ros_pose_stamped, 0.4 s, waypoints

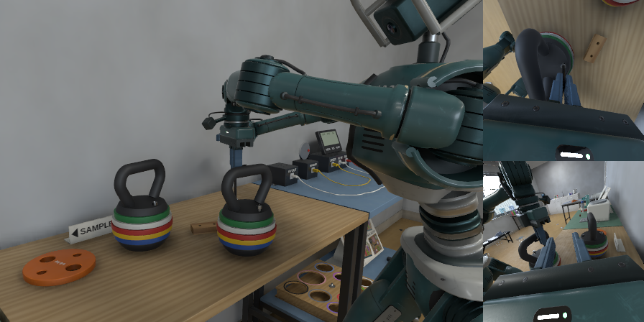R 476 -326 264, 25 97 -1, 97 -25 0, 34. L 420 -155 198, -3 1 -100, 53 -85 -2, 6. Base. Camera 304 751 412, 11 -97 -20, -99 -12 3
right_pose: {position: {x: 0.4762, y: -0.3262, z: 0.2639}, orientation: {x: -0.561, y: -0.436, z: -0.557, w: 0.430}}
right_gripper: {position: 0.0340}
left_pose: {position: {x: 0.4200, y: -0.1554, z: 0.1980}, orientation: {x: -0.961, y: -0.276, z: 0.011, w: 0.008}}
left_gripper: {position: 0.0057}
base: {forward: 0.0000, left: 0.0000, turn_left: 0.000}

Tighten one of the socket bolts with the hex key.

right_pose: {position: {x: 0.4763, y: -0.3262, z: 0.2641}, orientation: {x: -0.561, y: -0.436, z: -0.557, w: 0.430}}
left_pose: {position: {x: 0.4196, y: -0.1553, z: 0.1980}, orientation: {x: -0.996, y: 0.085, z: 0.011, w: 0.002}}
left_gripper: {position: 0.0000}
